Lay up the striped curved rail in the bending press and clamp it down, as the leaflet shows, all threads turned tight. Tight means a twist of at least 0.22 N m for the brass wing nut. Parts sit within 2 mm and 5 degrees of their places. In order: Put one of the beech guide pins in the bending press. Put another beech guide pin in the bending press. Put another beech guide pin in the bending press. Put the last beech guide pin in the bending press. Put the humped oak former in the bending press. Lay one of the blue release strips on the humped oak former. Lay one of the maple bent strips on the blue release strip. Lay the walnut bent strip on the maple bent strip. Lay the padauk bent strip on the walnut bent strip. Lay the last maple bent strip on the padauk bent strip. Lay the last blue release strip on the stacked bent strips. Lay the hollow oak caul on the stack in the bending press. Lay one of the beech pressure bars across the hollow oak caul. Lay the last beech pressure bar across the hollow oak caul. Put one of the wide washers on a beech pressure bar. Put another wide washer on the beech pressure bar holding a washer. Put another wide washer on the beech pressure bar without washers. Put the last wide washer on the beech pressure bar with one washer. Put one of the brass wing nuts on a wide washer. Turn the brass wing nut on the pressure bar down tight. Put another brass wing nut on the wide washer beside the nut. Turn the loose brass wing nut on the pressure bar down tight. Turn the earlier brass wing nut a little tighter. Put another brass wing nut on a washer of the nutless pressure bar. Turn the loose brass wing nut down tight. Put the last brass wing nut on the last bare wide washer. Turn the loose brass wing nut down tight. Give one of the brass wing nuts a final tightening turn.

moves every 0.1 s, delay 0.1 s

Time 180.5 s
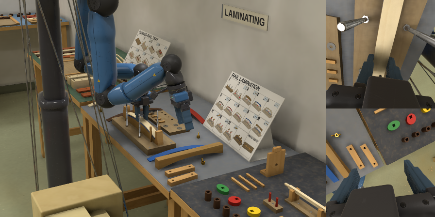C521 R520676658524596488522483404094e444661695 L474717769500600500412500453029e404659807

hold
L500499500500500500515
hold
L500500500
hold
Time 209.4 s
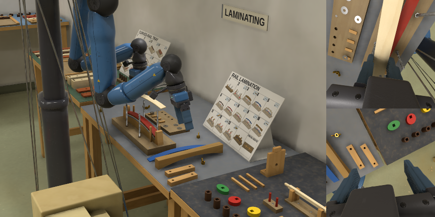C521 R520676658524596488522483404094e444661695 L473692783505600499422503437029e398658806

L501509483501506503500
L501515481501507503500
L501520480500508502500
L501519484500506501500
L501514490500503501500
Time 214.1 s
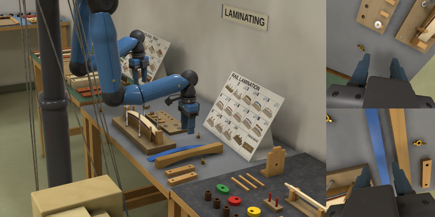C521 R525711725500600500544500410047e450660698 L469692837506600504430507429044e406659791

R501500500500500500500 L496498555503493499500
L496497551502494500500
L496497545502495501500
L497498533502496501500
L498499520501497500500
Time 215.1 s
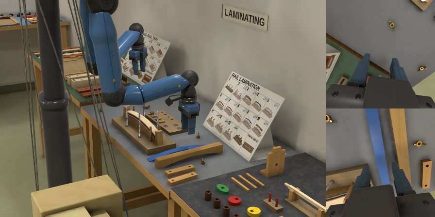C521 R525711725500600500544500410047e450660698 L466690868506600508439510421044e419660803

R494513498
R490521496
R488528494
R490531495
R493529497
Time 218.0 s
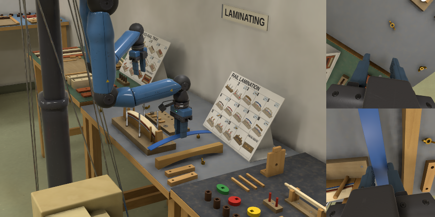C521 R517712725500600500562500421029e443661695 L466690868506599508439510421044e419660803

R494461507500484500500
R494466507501486498500
R495473506501489496500
R497481504501492497500
R499488502501495498500
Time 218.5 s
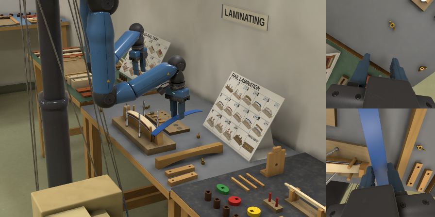C521 R514695729504600502579497438029e442661695 L466690868506599508439510421044e419660803

R500495501
R500499500
hold
hold
B499500501
B494504509
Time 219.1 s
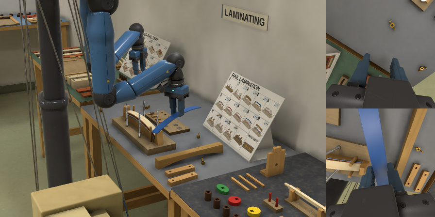C521 R514693729505600502580497440029e442661695 L467690868506599508439510421044e419660803

B485510524
B475515539
B468519550
B465521554
R495498501500499499500 B466521553
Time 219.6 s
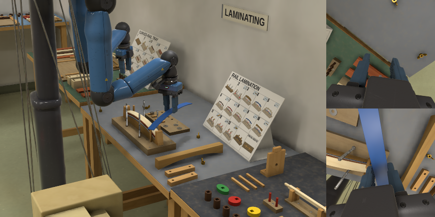C521 R505694744505600503586498449029e436661702 L442690877505600509448510415044e401660807

B472517545
R504501497 B481511531
R507502497 B491505515
hold
hold
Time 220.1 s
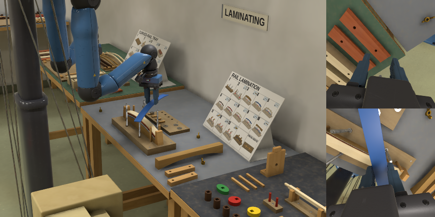C521 R486693761506600504593496463029e426661710 L405690884505599509461510409044e377660809

hold
hold
hold
hold
hold
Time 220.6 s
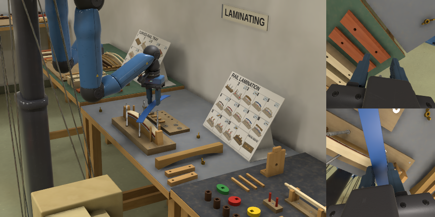C521 R487693761505600504593497462029e427661710 L407690884504600509461510409044e378660809

hold
hold
R499500501500497500500
R496499502500494500500
R493499503500490499500
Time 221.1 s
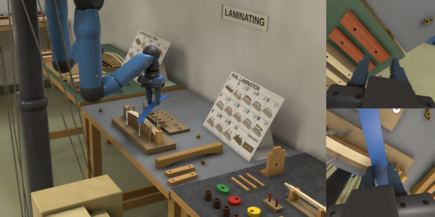C521 R488694761505600504593497464029e427661710 L407690884504600509461510409044e378660809

R491499504499486499500
R491499505499484499500
R491499506500483499500
R491499506500482499500
R491499506500481500500
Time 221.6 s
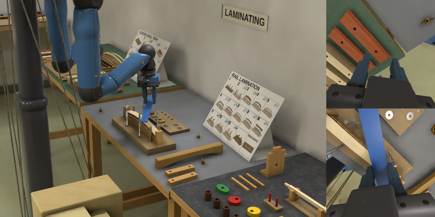C521 R483693764506600504600495494029e425660708 L407690884504599509461510409044e378660809

R490500506500481500500
R490501505499482500500
R490504505498483500500
R490508505497483501500
R491513504497484503500
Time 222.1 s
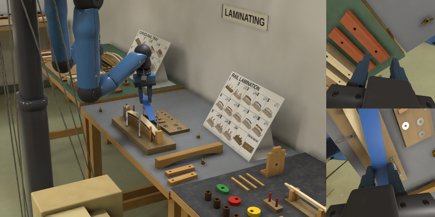C521 R478694767504600504597495526029e425660708 L407690884504599509461510409044e378660809

R492517503497486503500
R494517503498490502500
R496514502499494501500
R498508501500497500500
hold
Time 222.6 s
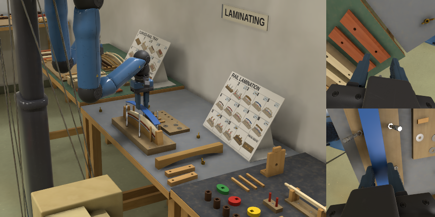C521 R474703769500600500588500548029e425660708 L407690884504599509461510409044e378660809

hold
hold
R500506500
R500513500
R500515499
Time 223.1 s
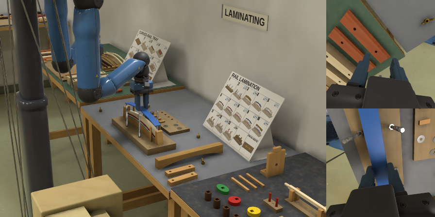C521 R474705769500600500588500548029e425660707 L407690884504599509461510409044e378660809

R500515499
R500515499
R500513500
R500507500
hold
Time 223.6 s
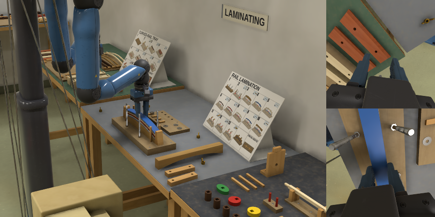C521 R474713769500600500588500548029e424660707 L407690884504599509461510409044e378660809

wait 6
R500499500
R500499500500500500515
hold
hold
hold
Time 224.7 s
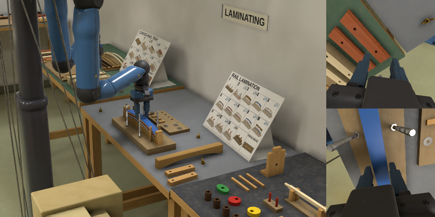C521 R474713769500600500588500548043e424660706 L407690884504599509461510409044e378660809

hold
hold
R500491499
R502482498500502500500
R508474493500506500503
R515468487500511500500
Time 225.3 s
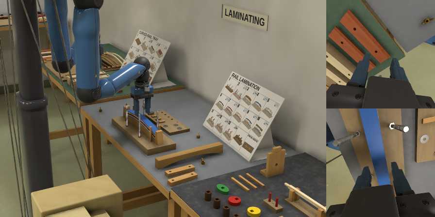C521 R476705767500600500590500544044e424660707 L407690884504599509461510409044e378660809

R519470483500514499500
R521476482501515498500
R520485483502513498500
R518493485502512498500
R518498485501513499500
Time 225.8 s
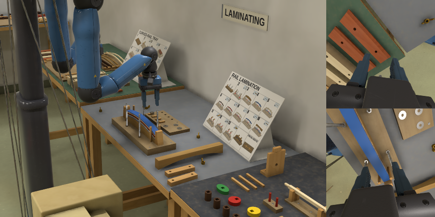C521 R485695759503600503598497522047e425660709 L407690884504599509461510409044e378660809

R519500483499514500500
R519501483498513501500
R517502484498512502500
R519502482499514502500
R523502479499517502500
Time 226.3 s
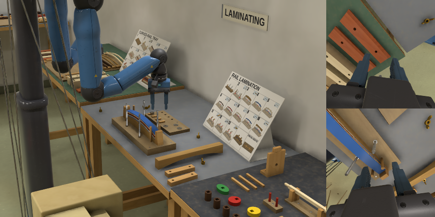C521 R495695750501600501600499496047e428661711 L407690884504599509461510409044e378660809

R525502478499518501500
R526502477499518500500
R526503477500518499500
R526503477500519499500
R526502477499519500500
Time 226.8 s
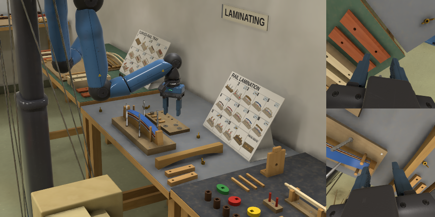C521 R510697737500600501593500462047e435660713 L407690884504599509461510409044e378660809

R526502477499518500500
R526502478500518500500
R526502478500518499500
R526502477500518499500
R525502477500518500500
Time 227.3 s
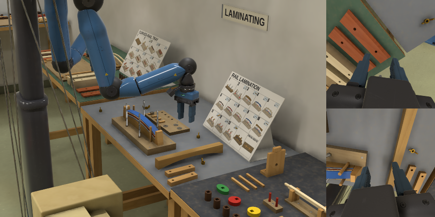C521 R524698724500600500573500432047e446659714 L407690884504599509461510409044e378660809

R523502479499517500500
R520502482499515500500
R515501487500511499500
R510500492500507499500
R504500496
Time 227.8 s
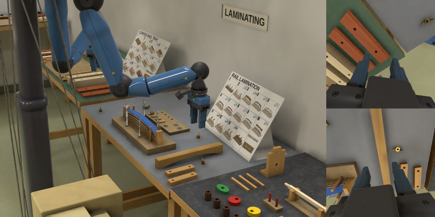C521 R535699714500600500552500414047e456656712 L407690884504599509461510409044e378660809

hold
hold
hold
R498506499
R495513497
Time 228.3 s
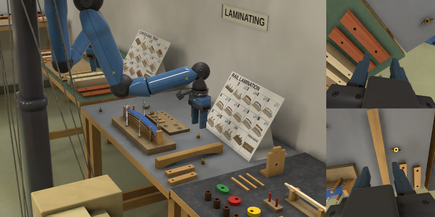C521 R536699714501600500551500414047e457656712 L407690884504599509461510409044e378660809

R490523494
R487530492
R485536491
R485538492
R490536495
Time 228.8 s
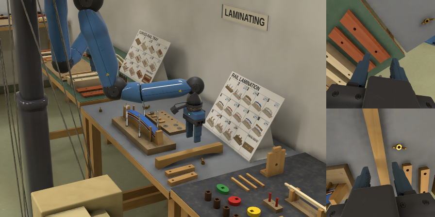C521 R529716710500600500551500414047e450658711 L407690884504599509461510409044e378660809

R496531497
R499522499
R499514500
R500506500
hold
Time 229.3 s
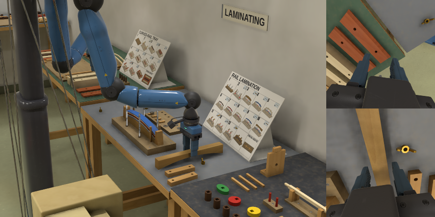C521 R527729709500600500551500414047e448658711 L407690884504599509461510409044e378660809

R500499500
R499500500500500500460
R499500500500500500460
R500500500500500500460
R500500500500500500460
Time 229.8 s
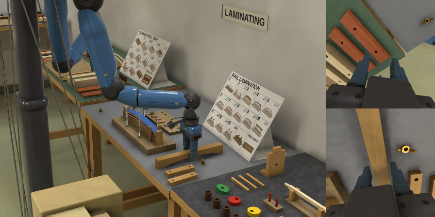C521 R527729709500600500551500414034e448658711 L407690884504599509461510409044e378660809

hold
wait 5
R499492502500499500500
R496484504500497500500
R492479509500493500500
R486477516500489500500
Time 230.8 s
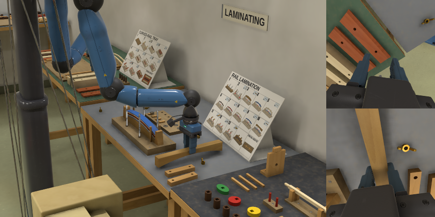C521 R526726710500600500553500415030e446659711 L407690884504599509461510409044e378660809

R481477521500485500500
R479477523500483500500
R478477524500482501500
R478477525500482501500
R478477525501482500500
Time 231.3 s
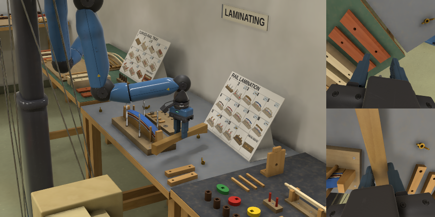C521 R516713721500600499575499434030e437660712 L407690884504599509461510409044e378660809

R477477524501481500500
R477477524500481501500
R478477525500482500500
R480478524501484498500
R483481521502485497500
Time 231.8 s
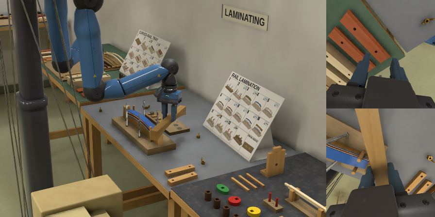C521 R504700735501600500593499464030e429661712 L407690884504599509461510409044e378660809

R485485518502487497500
R487488516502489497500
R487490516502489497500
R486492517501488497500
R484493519501486498500
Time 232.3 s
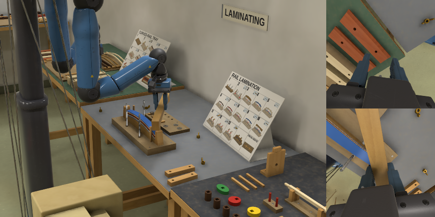C521 R495692745507600504599494488030e424660709 L407690884504599509461510409044e378660809

R481495521501484499500
R479496523500484499500
R479497524500483500500
R480500522500484501500
R483503519499486501500
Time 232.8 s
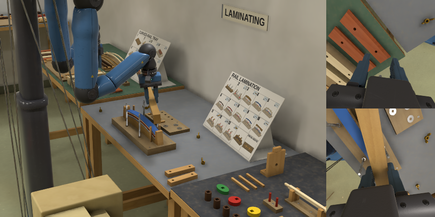C521 R485690757508600506598491519030e423660707 L407690884504599509461510409044e378660809

R485506516499488501500
R487510513498490502500
R487514512497490503500
R488517511496491504500
R491517508497493503500
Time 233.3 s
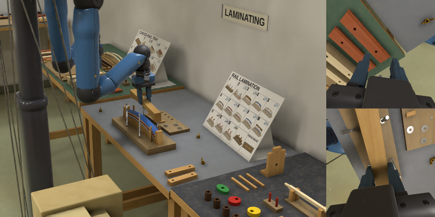C521 R477695766504600503591495541030e424660707 L407690884504599509461510409044e378660809

R494514505498496502500
R497507502499498501500
R499501501
hold
hold
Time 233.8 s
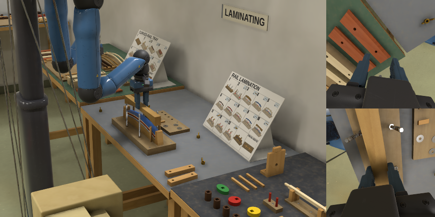C521 R474701769500600500588500548030e425660708 L407690884504599509461510409044e378660809

R500506500
R500512500
R500514499
R500514499
R500513500
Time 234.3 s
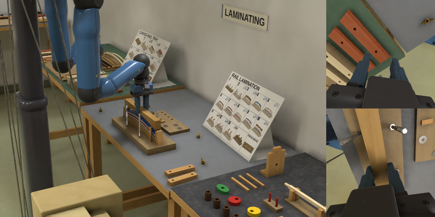C521 R474707769500600500588500548030e425660707 L407690884504600509461510409044e378660809

R499511500
R499506500
hold
hold
R500500500500500500514
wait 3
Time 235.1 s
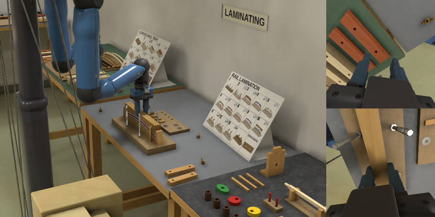C521 R474711769500600500588500548030e424660707 L407690884504599509461510409044e378660809

hold
hold
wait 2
R500492499
R501483498500501500500
R502478494500503500500
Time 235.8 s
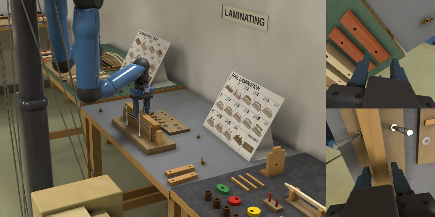C521 R474709769500600500588500548044e424660707 L407690884504599509461510409044e378660809

R505475489500505500500
R510476478500509500500
R513479469500512500500
R513485470501512499500
R511492476501510498500
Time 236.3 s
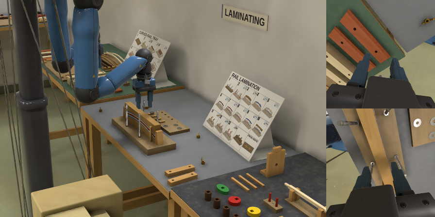C521 R479696758500600501594499533044e421660705 L407690884504600509461510409044e378660809

R508497481500508498500
R507500485499506500500
R508503480498508501500
R512507472498512502500
R515511464499515502500
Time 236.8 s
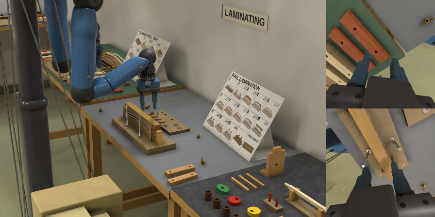C521 R483695746501600500599499517044e418660705 L407690884504600509461510409044e378660809

R518513458500517500500
R519515456500518499500
R519515455499518500500
R519515456499518500500
R520515456499518499500
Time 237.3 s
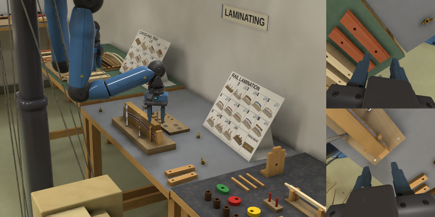C521 R493703722499600501599501484044e417660710 L407690884504599509461510409044e378660809

R520515456499518499500
R520515456499518499500
R520515455499518500500
R519515455499518500500
R520515456499518499500
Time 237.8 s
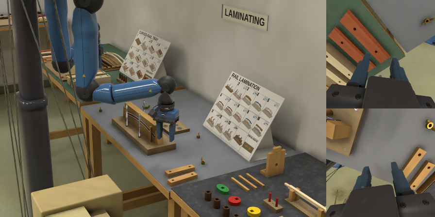C521 R504712698499600501587501451044e427661711 L407690884504599509461510409044e378660809

R520515456499518500500
R520514456499518500500
R520514456499518499500
R518513460499516500500
R515511465499514500500
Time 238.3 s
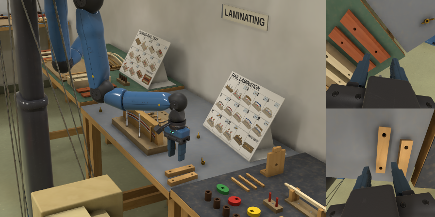C521 R513720676500600501568501426044e439660706 L407690884504600509461510409044e378660809

R512508475499511499500
R508505485499507499500
R503502493
hold
R500499500500500500500
